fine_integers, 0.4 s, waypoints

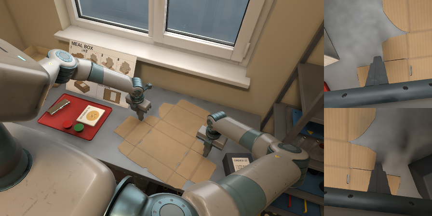R 624 -294 12, 0 -1 -100, -23 -97 1, 0. L 712 95 15, 13 -3 -99, -22 -97 0, 0. Base. Camera -12 -248 968, 65 20 -73, 35 -94 5
62437,-29442,1209,31128,-3650,0,0,71250,9523,1469,30988,-3520,2156,0,0,0,0

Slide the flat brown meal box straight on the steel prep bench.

63068,-26527,1086,31373,-1770,-20,47,67055,13017,1389,31369,-1689,1069,0,1,1,0
